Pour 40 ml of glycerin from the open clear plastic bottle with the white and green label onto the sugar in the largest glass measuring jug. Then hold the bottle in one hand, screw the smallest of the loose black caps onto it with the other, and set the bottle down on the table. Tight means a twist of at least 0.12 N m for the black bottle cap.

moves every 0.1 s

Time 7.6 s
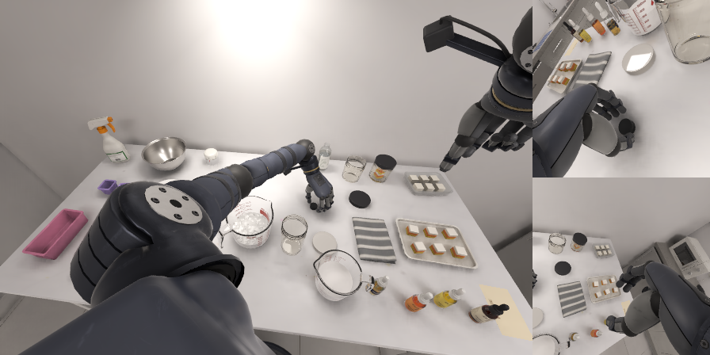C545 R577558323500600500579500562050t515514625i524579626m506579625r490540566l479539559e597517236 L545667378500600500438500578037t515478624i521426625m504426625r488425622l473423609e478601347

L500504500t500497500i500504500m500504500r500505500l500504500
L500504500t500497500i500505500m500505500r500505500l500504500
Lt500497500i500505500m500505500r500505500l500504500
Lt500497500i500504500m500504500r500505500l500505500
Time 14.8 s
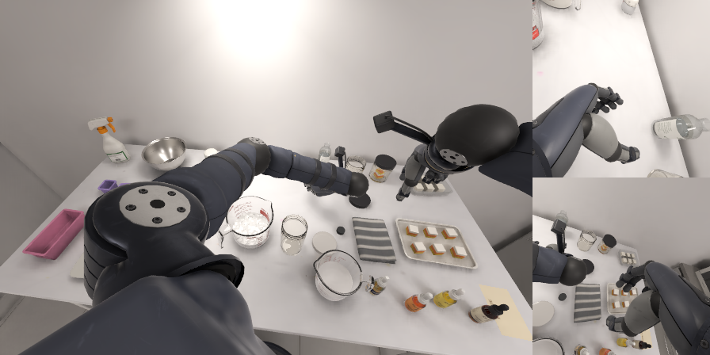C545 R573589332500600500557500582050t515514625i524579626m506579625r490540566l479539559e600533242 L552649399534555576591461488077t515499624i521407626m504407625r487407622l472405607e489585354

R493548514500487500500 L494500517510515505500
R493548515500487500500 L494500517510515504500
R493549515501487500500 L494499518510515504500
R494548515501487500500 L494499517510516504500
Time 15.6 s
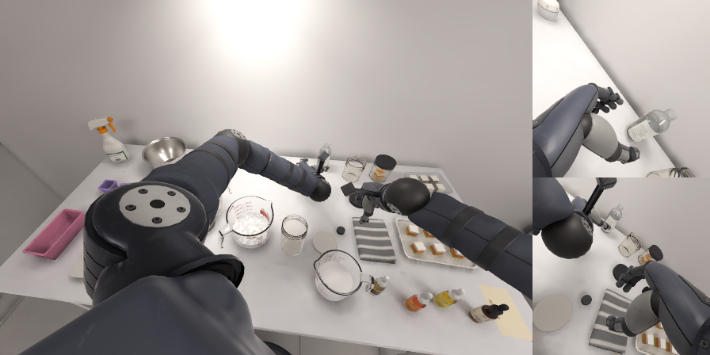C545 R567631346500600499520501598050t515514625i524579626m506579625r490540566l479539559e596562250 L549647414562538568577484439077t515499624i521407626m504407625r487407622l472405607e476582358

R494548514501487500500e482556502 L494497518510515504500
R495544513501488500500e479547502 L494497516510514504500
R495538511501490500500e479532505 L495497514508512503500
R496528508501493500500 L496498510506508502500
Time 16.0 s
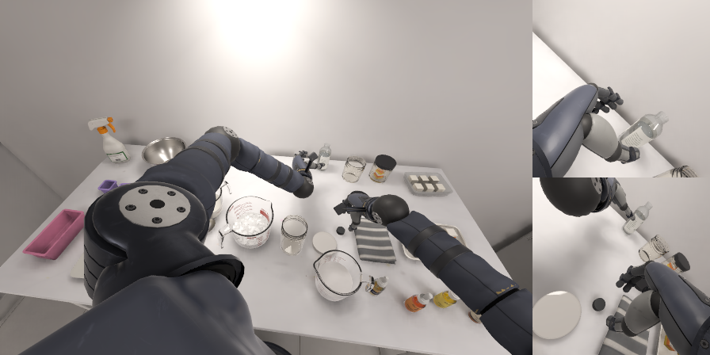C545 R565650351500600500504500600050t515514625i524579626m506579625r490540566l479539559e587582251 L547646421573533560564497424077t515499624i521407626m504407625r487407622l472405607e471581359

R498518505500495500500 L498498506504505502500
R499509503 L499499503502503501500
R501502501
R500499500501500500500
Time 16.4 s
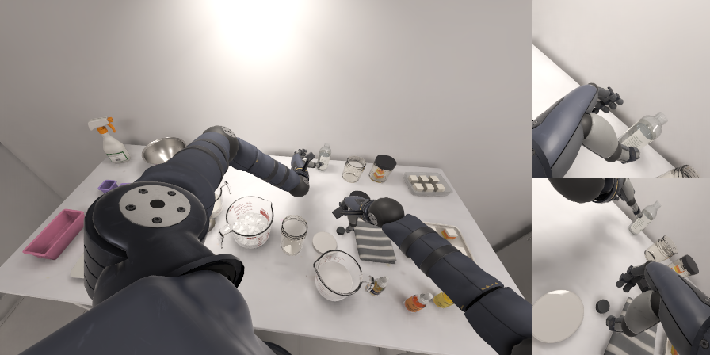C545 R565653352500600500500500600050t515514625i524579626m506579625r490540566l479539559e584584253 L546646422575533558561500421077t515499624i521407626m504407625r487407622l472405607e469581359

hold
R500500499t500503500i500497500m500498500 Li500501500m500501500
R500505500t500505500i500498500 L503502502l500501500
R499511501t500502500 L507506504t500498500i500502500m500502500r500502500l501500500
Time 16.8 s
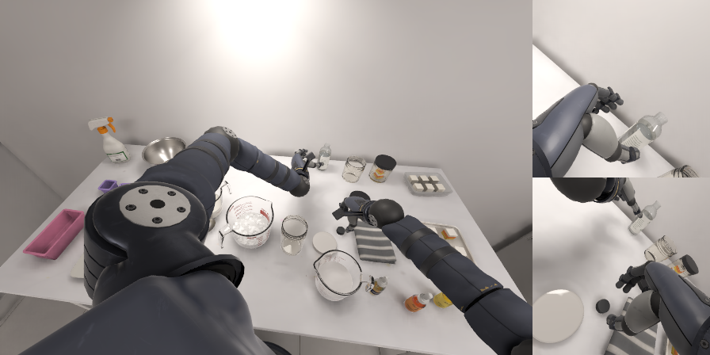C545 R565654352500600500500500600046t515516625i524577626m506578625r490540566l479539559e584585253 L547646422574533558562500421077t515499624i521407626m504408625r487407622l472406607e470581359

R498518502t500504500i500497500m500498500 L512512508t501495500m500501500l500501501
R498524502t501509498i500494499m500495499r500500497l500501498 L517517512t500498500m500502500r500501500l500503501
R500525502t500502500i500499500m500499500r500499500l500500501 L520518514t500497500i500501500r500503500
R500522501t500498500i501500500m500499500r500500501l500500501 L520515514t500491500i500505500m500504500r500504500l500503501
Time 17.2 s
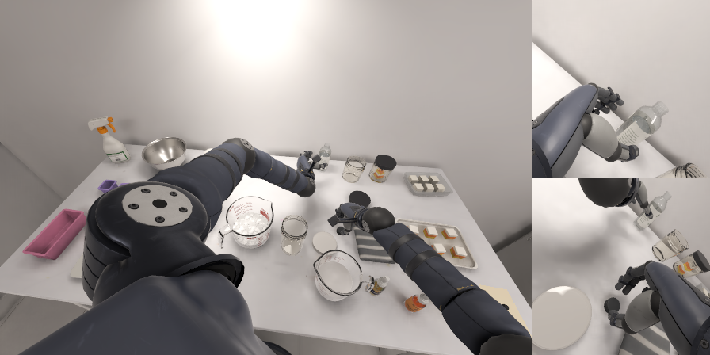C545 R564664353500600500500500600037t515522624i524574625m506574625r490540565l479539559e578589254 L555653428575533558561500421071t515496624i521409626m504410625r488410622l472409608e480587356

R500514500i500501500 L517511513t500498500i500504500m500503500
R499507500t500498500 L515507511t500494500
L510504507t500503500
Rt500503500i500498500m500498500 L505502503t500498500i500502500m500502500r500502500l500503501
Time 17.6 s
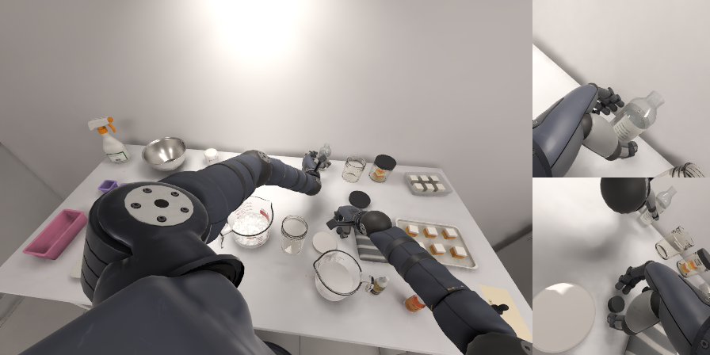C545 R564667353500600500500500600040t515519624i524574625m506574625r490540566l479539560e576591255 L560656432575533558562500421064t515491624i521413626m504412625r488412622l472410609e490592350

R500501499t500505500i500496500m500495500 L502501502t500496500i500504500m500505500r500504500l500506500
R500503499 L503501502i500504500m500505500r500504500l500506500
R500503500t500504500i500496500m500495500 Lt500496500i500505500m500505500r500505500l500504500
Rt500504500i500496500m500495500 L501500500t500496500i500505500m500505500r500505500l500505500
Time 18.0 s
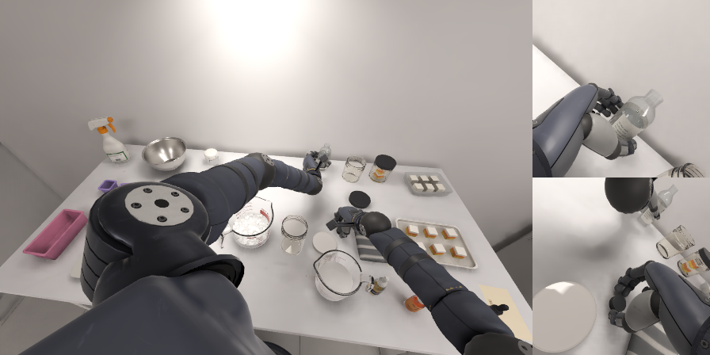C545 R564668353500600500500500600030t515524624i524569625m506569625r490540566l479539560e575591255 L561657433575533558562500421053t515487624i521418626m504418625r488417622l472417609e492593349

Ri500496500m500495500 Li500505500m500505500r500505500l500505500
Rt500504500i500496500m500495500 Lt500496500i500505500m500505500r500505500l500504500
Rt500504500i500496500m500495500 Lt500496500i500505500m500505500r500505500l500505500
Rt500499500i500496500m501500500 Lt500501500i500505500m500505500r500505500l500505500
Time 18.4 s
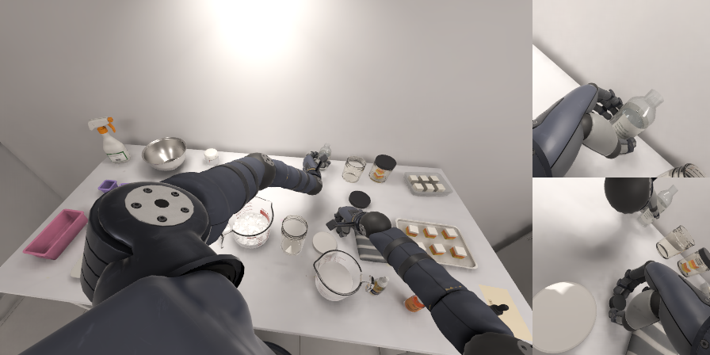C545 R564668353500600500500500600023t515526625i524564625m506565626r490540566l479539560e575591255 L561657433574533558562500421046t515484625i521423626m504423626r488424622l472424609e492593349

Ri500496500 Lt500495499i500503499m500501499r500505500
Ri500496500m500501499 Lt501487498i500505499m500502499
Ri500496500 Lt501478496i500508499m500503499
Rt500509498i499498499m499496498r500500499l500500499 L500499500i499509499m500504499r500504499
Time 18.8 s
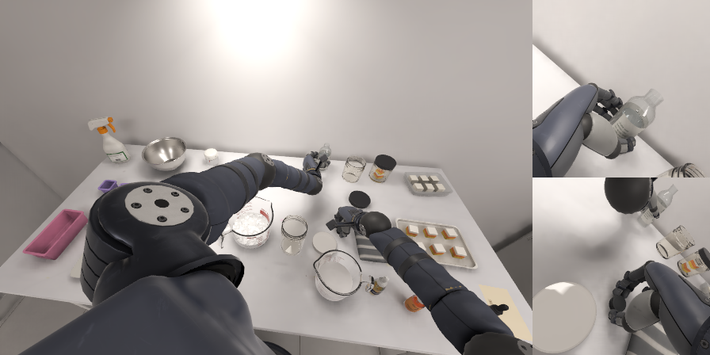C545 R564668353500600500500500600024t515524625i524561625m506566625r490540566l479539560e575591255 L561657433574533558562500421043t515482624i521424625m504424625r488426622l472426609e492593349

R500495499t501516496i499496498m500493498r500500497l501500497 L499495500t501480496i499511498m500507499l500502500
R500489499t501516496m500493498 L498489499i499512498
R500481500t501516496i499494498m500492498r500500497 L496480497t501480496i500512498
R500474500t501518495i499492497m499490496r500500497l501500497 L494473495
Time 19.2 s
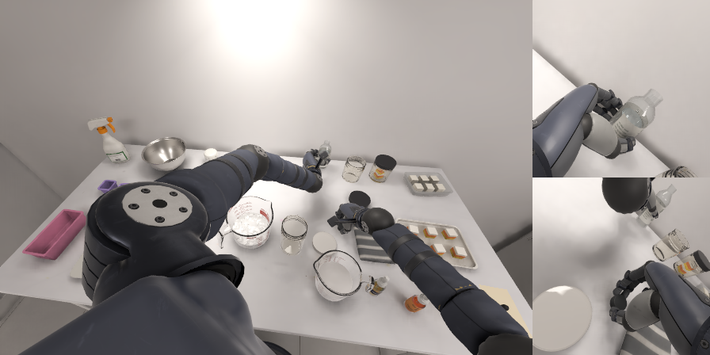C545 R564662353500600501500499600020t515529624i524561625m506565625r490540563l479539557e578589254 L560651432574533558562500421043t515482624i521424625m504424625r487427622l472428609e488589352

R500475499t501519494i498491497m499489495 L495473496
R500482499i498491497m500488495r500500497 L497480497
R500490499t501519494r500500497l500500498 L499490498
Rm500489496l500500498 L500496500
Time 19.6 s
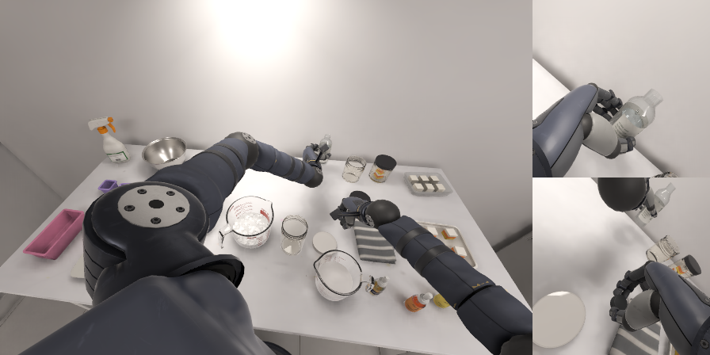C545 R564656353500600501500499600019t515528624i523561624m506564625r490540559l479539554e582585254 L559644431574533558562500421043t515482624i521424625m504424625r487427622l472428609e482583357

Rr500501497l500500498
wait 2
Rr499501499l500501499
hold
R500500499
Rr500501499l500501499
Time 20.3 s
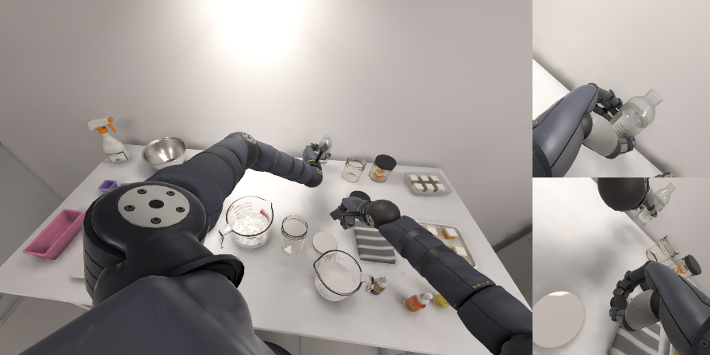C545 R564656353500600500500500600019t515528624i523561624m506564625r490541557l478540552e582585253 L559644431574533558562500421043t515482624i521424625m504424625r487427622l472428609e482583357

hold
hold
R502495496 L498494496500498500500
R505490492501500501500 L496488492498496501500
R511482486502501502500 L494478486497494502500
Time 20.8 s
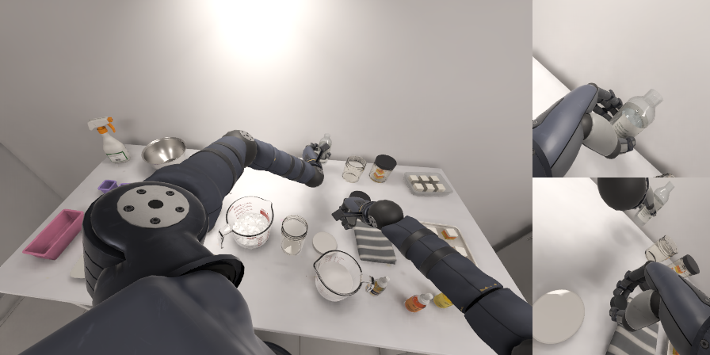C545 R565654351500600501500499600019t515528624i523561624m506564625r490542556l478541551e585584251 L558642429573534560564499423043t515482624i521424625m504424625r487427622l472428609e480582357

R515474481502501502500 L491469480495492502500e484478510
R519467476503501502500e533490472 L488461475494489502500e484473510
R521464473504501503500t501521493m500488495r500501500l500501500 L487456472493487503500
R522463472504501503500t501524492i499490497m500486494 L487455471492487504500
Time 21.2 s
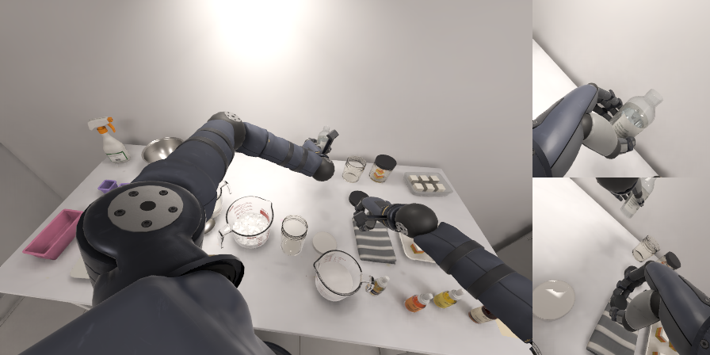C545 R572641342496600506502494600019t515529624i523561624m506564625r490542556l478541551e599580240 L552627420561542567575495434043t515482624i521424625m504424625r487427622l472428609e474571362

R522463472503501503500t501526490i499488496m499485493 L487455472492487503500
R522463473503501504500t502528490m499484493 L486456472493486503500e500474504
R522463473504501504500 L485458470493486503500e503468504
R522463472504501503500 L484465467492486503500e505467503
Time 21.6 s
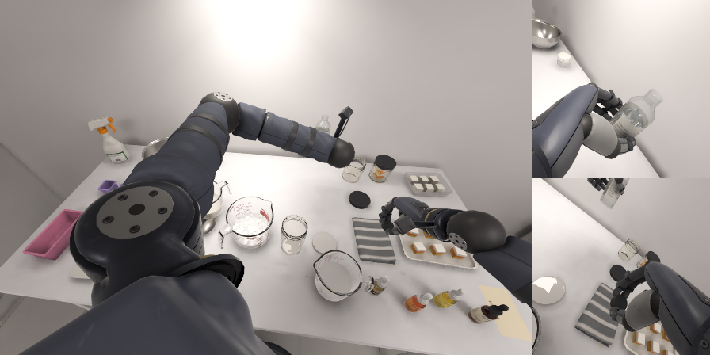C545 R582625331492599512504488599018t515529624i524560624m506564625r490543556l478542551e610573224 L546609408545553572587493451043t515482624i521424625m504424625r487427622l472428609e472560363

R522463471503501503500e511492480 L481473464492486504500t500480496e507469501
R522462472503501503500e514483465 L479482460493486504500e510471500
R522463472504501504500 L477491457493486503500e511472498
R522463472504501504500 L476496454492486503500e512475497
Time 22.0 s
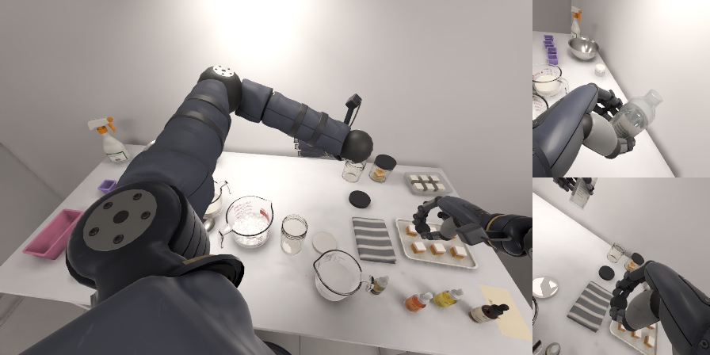C545 R591608319488598517507483598018t515529624i524559624m506564625r490543556l478542551e616566209 L536601391527563573595493470043t515482624i521425625m504424625r487427622l472428609e475547364

R522463473503501503500 L476497453492486503500e512472496
R522463473503501503500t502525491i498491497m499485494 L475498454492486504500e514469494
R521464473503501504500t502522493i498492498m499487495 L474499454492485504500e514472493
R519467476503501503500t501519494i498494498m499488495 L475499454492485503500e512476493
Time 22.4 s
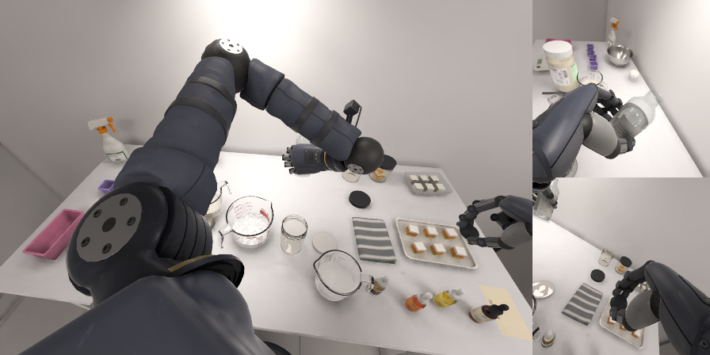C545 R601592307483596523509479597019t515529624i524560625m506564625r490543556l478542551e619560194 L524601371510572569599495491043t515482624i521425625m504424625r487427622l472428609e480536361

R516472480503500502500i498493498 L475500454492486503500e513478492
R512481485502500502500 L476504456492486504500e510492496
R508488491 L477510458492485504500
R503494497 L478519462492485503500
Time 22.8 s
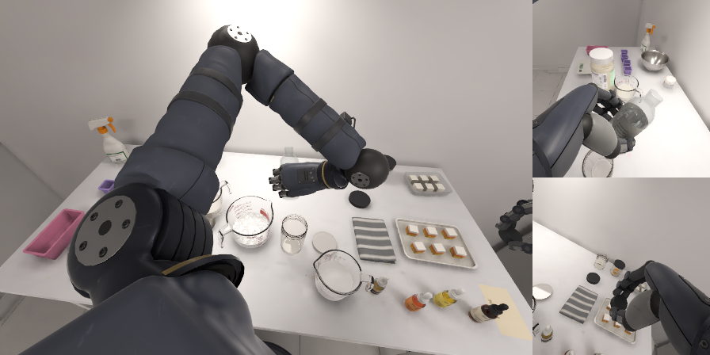C545 R606583301481595526510476596019t515529624i523561625m506564625r490543556l478542551e619557187 L513603352492579560599501512043t515482624i521425625m504424625r487427622l472428609e484532360

R501498500 L480526465492486503500
L481532466491486503500
L482535467492485503500
L482536468492486503500
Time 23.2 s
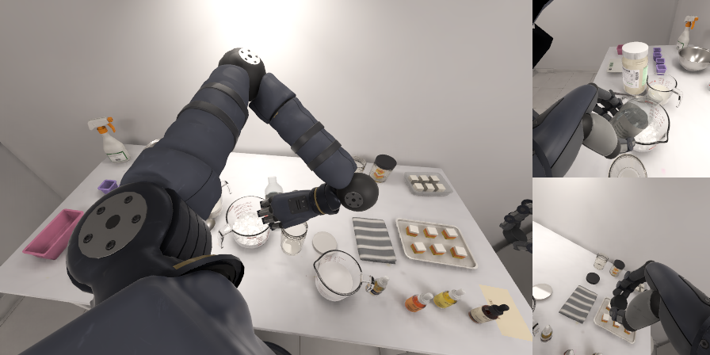C545 R606583300481595526510476596019t515529624i523561625m506564625r490543556l478542551e619557186 L504616337477585548595508532043t515482624i521425625m504424625r487427622l472428609e487542361

L483534470491487503500e502524502
L485528477489489501500e495519502
L488521485488492499500
L490512493486495497500
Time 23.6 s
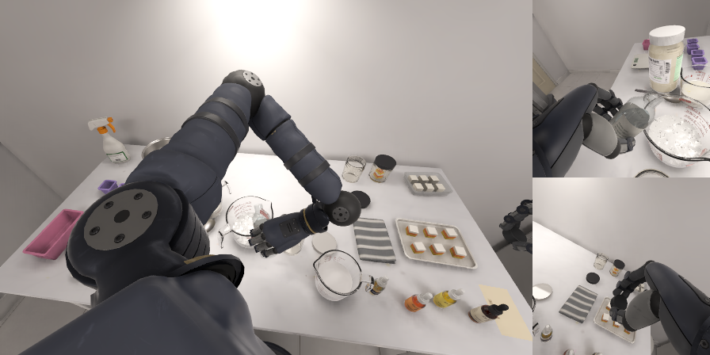C545 R606583300481595526510476596019t515529624i523561625m506564625r490543556l478542551e618557186 L497629326469590530588515545043t515482624i521425625m504424625r487427622l472428609e485551362

L493505500484497496500
L495500505483499494500
L497498507483500493500
L498498507485500494500
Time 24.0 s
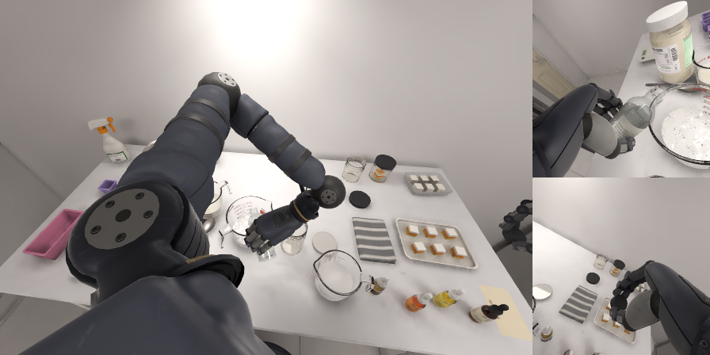C545 R606583300481595526510476596019t515529624i523561625m506564625r490543556l478542551e619557186 L495631327476597506589519542043t515482624i521425625m504425625r487427622l472428609e472552364

L498499506487500495500
L498499505491500497500
L499499503494500498500
hold
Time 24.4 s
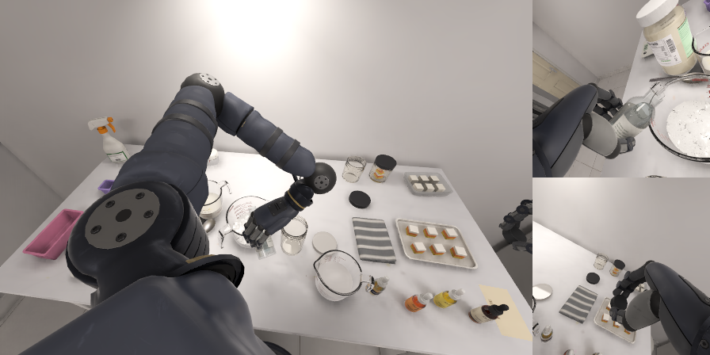C545 R606583300481595526510476596019t515529624i523561625m506564625r490543556l478542551e619557186 L495631328481598491590521540043t515482624i521425625m504425625r487427622l472428609e464553364

hold
L500498500499500499500
L499497501496500498500
L499495502492500497500
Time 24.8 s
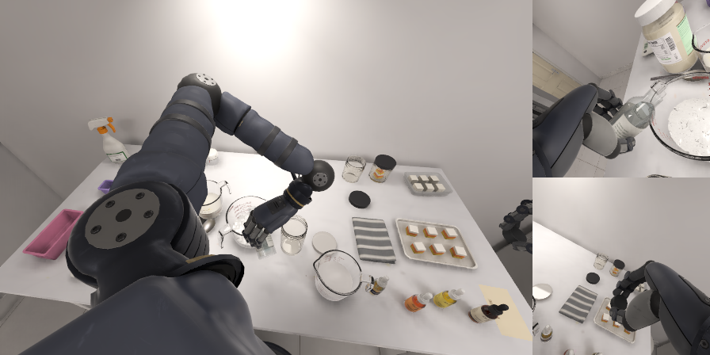C545 R606583300481595526510476596019t515529624i523561625m506564625r490543556l478542551e618557186 L495630328483598488590520539043t515482624i521425625m504425625r487427622l472428609e462553364

L499494502489500496500e488498500
L499493503486500495500t502478496i500512498m500507499l500501500e484498499
L499492504485499494500e481500498
L499492503486499494500e483501498
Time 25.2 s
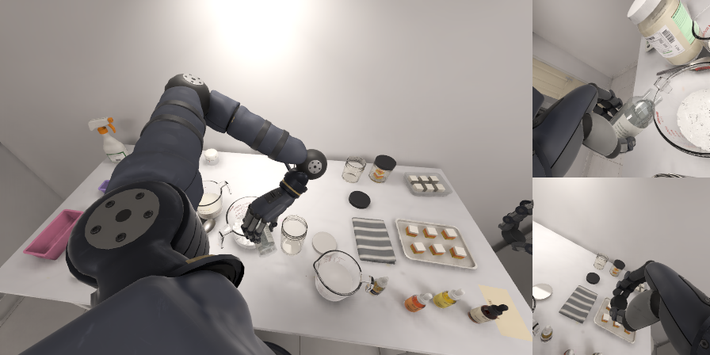C545 R606583300481595526510476596019t515529624i523561625m506564625r490543556l478542551e619557186 L495628329490595469591521535043t516482624i521425625m504425626r487428622l472429609e456553363

L499493502488500495500e488501499
L499495501491500497500e492501499
L500497501494500498500e495501499
L500498500497500499500
